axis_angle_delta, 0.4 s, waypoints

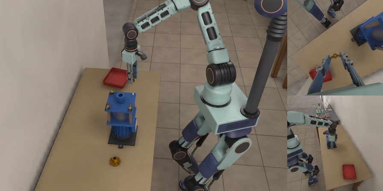R 386 -271 216, -2 1 -100, 63 78 -1, 40. Base. Camera 649 969 1212, -19 -72 -66, -97 25 0

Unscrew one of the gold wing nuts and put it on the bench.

position: -0.8 -3.4 -10.8; rotation: -0.03 -0.02 -1.00 26.6; gripper: 2.9
base: 0.0 0.0 0.0
